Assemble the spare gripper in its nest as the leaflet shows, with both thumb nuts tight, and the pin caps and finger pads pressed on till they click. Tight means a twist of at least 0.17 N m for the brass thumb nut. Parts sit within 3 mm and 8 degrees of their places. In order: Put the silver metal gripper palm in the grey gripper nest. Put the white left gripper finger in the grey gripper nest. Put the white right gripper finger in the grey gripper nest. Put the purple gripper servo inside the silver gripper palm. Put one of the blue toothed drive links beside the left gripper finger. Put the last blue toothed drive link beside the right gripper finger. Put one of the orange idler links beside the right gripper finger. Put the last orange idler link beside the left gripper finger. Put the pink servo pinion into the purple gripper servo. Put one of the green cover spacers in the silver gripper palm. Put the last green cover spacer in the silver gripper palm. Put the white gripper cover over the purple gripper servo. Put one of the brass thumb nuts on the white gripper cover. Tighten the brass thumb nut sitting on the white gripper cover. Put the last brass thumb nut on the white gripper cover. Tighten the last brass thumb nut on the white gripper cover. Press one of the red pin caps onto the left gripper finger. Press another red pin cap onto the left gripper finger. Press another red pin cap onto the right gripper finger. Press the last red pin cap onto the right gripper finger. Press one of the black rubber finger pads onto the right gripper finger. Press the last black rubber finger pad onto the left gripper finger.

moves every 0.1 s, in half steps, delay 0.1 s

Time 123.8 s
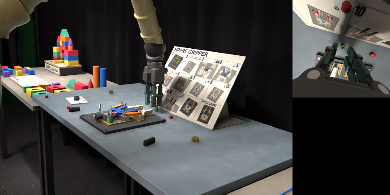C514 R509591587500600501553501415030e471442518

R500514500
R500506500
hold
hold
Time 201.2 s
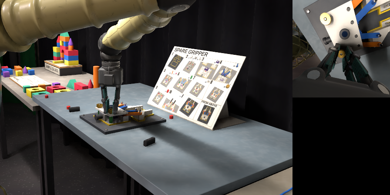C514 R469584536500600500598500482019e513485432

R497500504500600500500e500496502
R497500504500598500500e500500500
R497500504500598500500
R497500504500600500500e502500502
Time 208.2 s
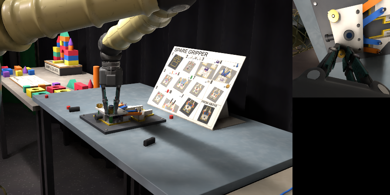C514 R469585536500600500600500502019e513485433

R497498504500602498500e500498502
R497500504500600500500
R498500502502598500500e501504496
R497500504502600500500
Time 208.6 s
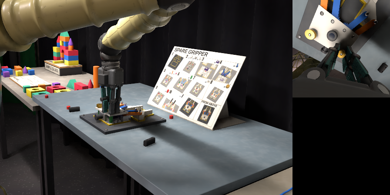C514 R469585536500600500572500431019e513484433

R497500504500600500500e499496504
R497498504500600500500
R497498504502598500500e501502496
R497498504502598500500
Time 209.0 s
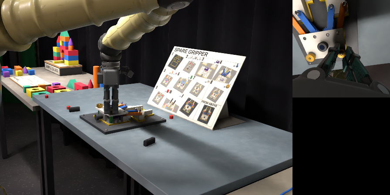C514 R469585536500600500505500400019e513484433

R497500504502590500500
R497498504502552500500e498498500
R497498504502516500500
hold
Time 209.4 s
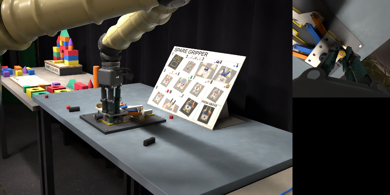C514 R469585536500600500448500414019e513483433

hold
R498500502500500500500
hold
hold
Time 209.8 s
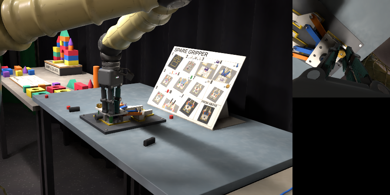C514 R469585536500600500447500415019e513483433

hold
R498498502500456500510
R497498504500414500500e502504500
R497498504500400500500
R500500502500398500500e502508498
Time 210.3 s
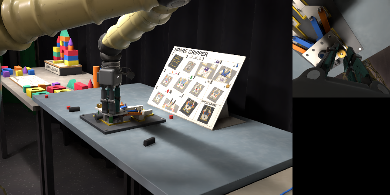C514 R469584536500600500475500403030e513483433

R500500500500400500500
R498500500500400500500e500504498
R498500500500400500500
R500500500500400500500e500504498
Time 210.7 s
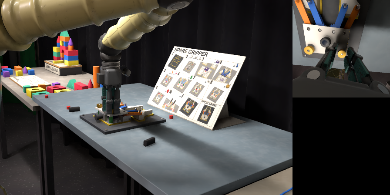C514 R469585536500600500549500413029e513484433

R500500500500400500500
R500500500500400500500e500502500
R498500500500402500500e502506498
R498500500500400500500e502508498
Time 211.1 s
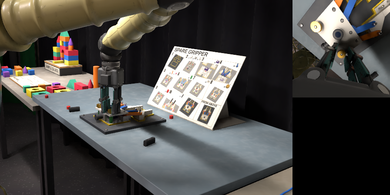C514 R469585536500600500595500470029e513485433

R500500500500400500500
R500500500500400500500e500502500
R500498500500402498500e500506498
R498498500500400500500
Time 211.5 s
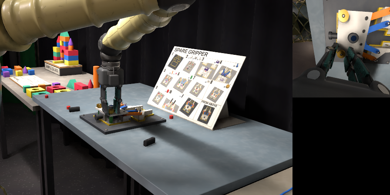C514 R469585536500600500594500535029e513485433

R500498500500400500500e500502498
R500500500500400500500
R498500500500402500500e500504500
R500498502500400500500e500504500
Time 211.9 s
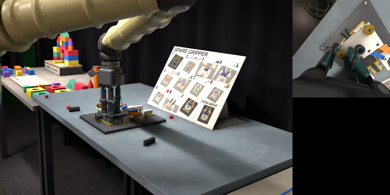C514 R469585536500600500536500593029e513486432

R500500500500400500500e500506498
R500500500500402500500
R498500500500400500500e500502500
R498498500500400500500e503510494
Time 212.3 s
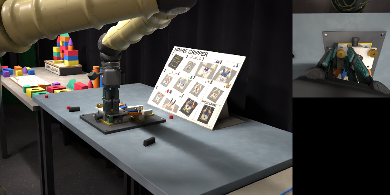C514 R469585536500600500462500593029e513486432

R500500500500400500500
R500502500500402500500e500502500
R500500502500400500500
R500498500500400500500e501506496
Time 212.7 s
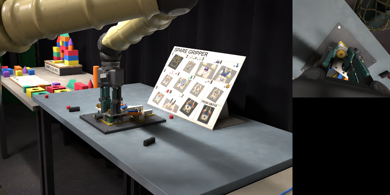C514 R469585536500600500413500550029e513487432

R500498500500420500470
hold
R498500502500514500500
R498500502500562500500e500500502
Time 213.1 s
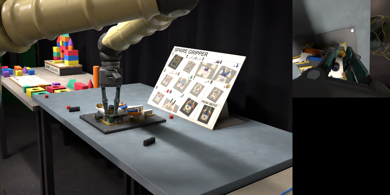C514 R469585536500600500401500488021e514488431

R498500502500590500500
R498500502500600500500e500498502
R498500502500600500500
R498500502500600500500e500498502
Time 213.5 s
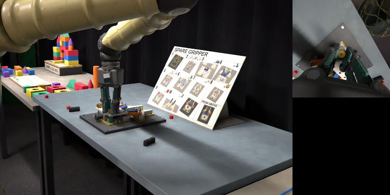C514 R469585536500600500411500545020e513487432

R498500502500600500500e500500502
R498500502500600500500e500500502
R498500502500600500500e500498502
R498500502500600500500e500498502
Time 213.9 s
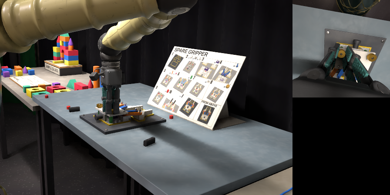C514 R469585536500600500465500594020e513487432

R498500502500600500500e499498504
R498500502500600500500e499498504
R498500502500602500500e500500502
R498500502500604500500
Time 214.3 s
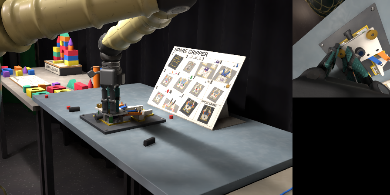C514 R469585536500600500538500592020e513486432

R498500502500606500500e500498502
R498500502500606500500
R498500502500604500500e500498502
R497500504500604500500e502504500
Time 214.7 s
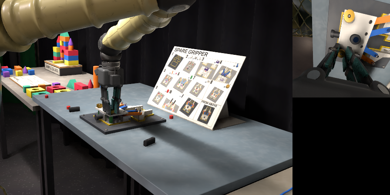C514 R469585536500600500588500547020e513485432

R497500504500606500500
R497500504500604500500e500496502
R497500504500602500500
R497500504500602500500e499498504
